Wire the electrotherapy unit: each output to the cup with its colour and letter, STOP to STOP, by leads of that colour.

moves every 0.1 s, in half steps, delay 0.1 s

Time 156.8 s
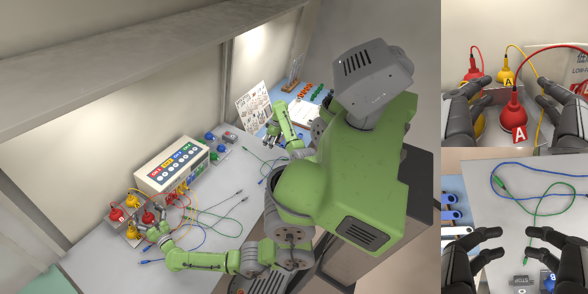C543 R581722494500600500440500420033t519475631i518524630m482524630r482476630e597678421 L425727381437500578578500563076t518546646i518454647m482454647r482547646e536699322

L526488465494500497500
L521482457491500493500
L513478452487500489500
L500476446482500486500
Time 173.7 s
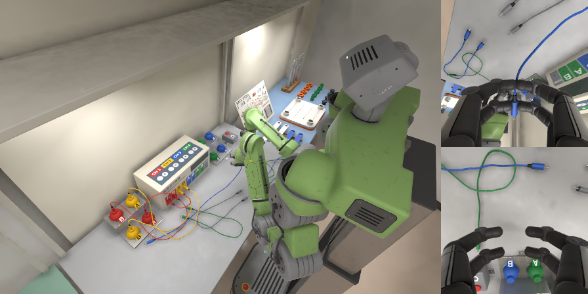C543 R544722473500600500440500420033t519475631i518524630m482524630r482476630e598675421 L532699436496588548400500492000t519508630i518496631m482490629r482511629e549686344

B500495500
B500497500
hold
B500499500
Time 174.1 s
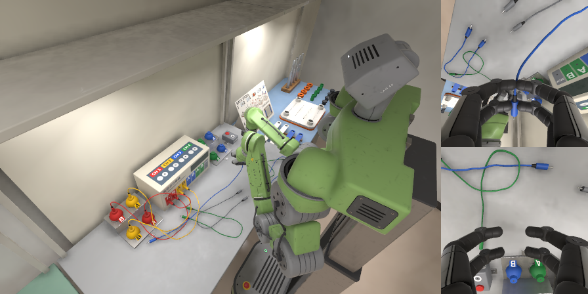C543 R545722475500600500440500420033t519475631i518524630m482524630r482476630e599675422 L533699438496588547400500492000t519508630i518496631m482490629r482511629e550686345

B500498500
B499497500
B499495500
B499493500
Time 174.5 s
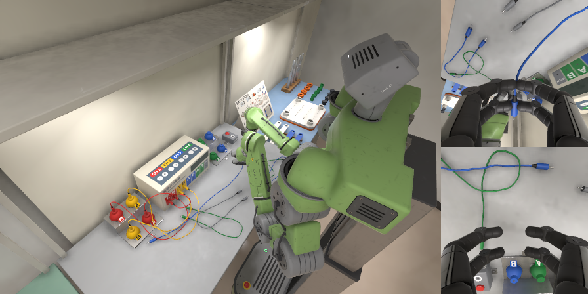C543 R545722475500600500440500420033t519475631i518524630m482524630r482476630e600675423 L533699438496588548400500492000t519508630i518496631m482490629r482511629e551686346

B499492500
B499492500
B499491500
B499490500
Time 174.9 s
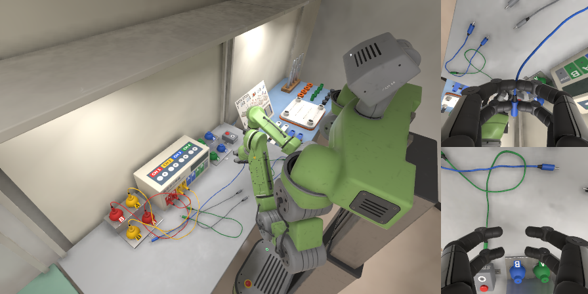C543 R548722478500600500440500420033t519475631i518524630m482524630r482476630e602675425 L536699440496588548400500492000t519508630i518496631m482490629r482511629e553686348

B499489500
B499490500
B498490500
B498491500
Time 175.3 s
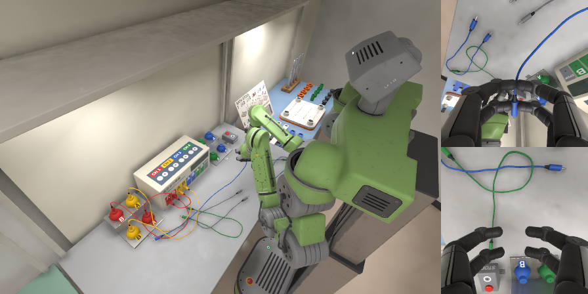C543 R551722481500600500440500420033t519475631i518524630m482524630r482476630e606675429 L539699444496588547400500492000t519508630i518496631m482490629r482511629e557686352

B499491500
B499493500
B499494500
B499495500
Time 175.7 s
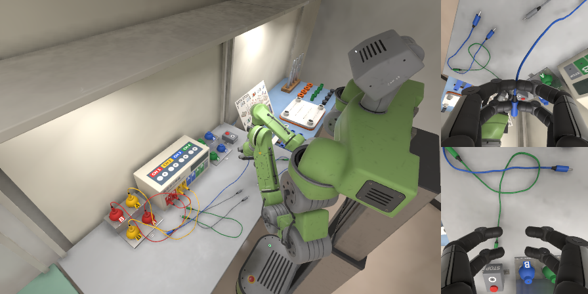C543 R553722484500600500440500420033t519475631i518524630m482524630r482476630e608675431 L541699446496588548400500492000t519508630i518496631m482490629r482511629e558686354

B500496500
hold
hold
R500498498 B500498500
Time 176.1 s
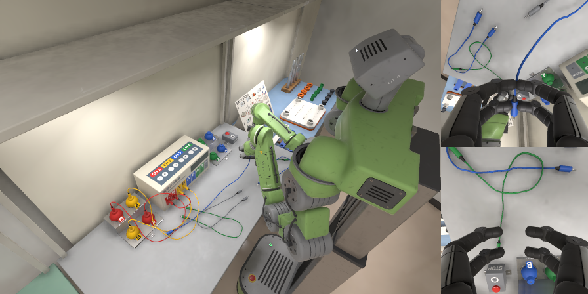C543 R554722485500600500440500420033t519475631i518524630m482524630r482476630e609675433 L542699448496588547400500492000t519508630i518496631m482490629r482511629e560686355

B499497500
B499495500
B499494500
B499492500
